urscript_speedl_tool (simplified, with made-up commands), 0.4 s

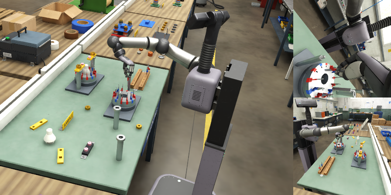R -12 822 1604, 1 96 -27, 93 -11 -34, 0, tips 13 32 104, 14 46 105, 5 37 61, -9 34 54. Base. Camera 1000, 6 51 86, 99 -11 0

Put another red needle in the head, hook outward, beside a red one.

speedl(in_tool([0.012, -0.005, 0.044, -0.01, 0.00, -0.05]), a=5)
rq_move(255)
set_thumb([0.000, 0.000, 0.000])
set_index([0.000, 0.000, 0.000])
set_middle([0.000, 0.000, 0.000])
set_ring([0.000, 0.000, 0.000])
set_base([0.000, 0.000, 0.000])
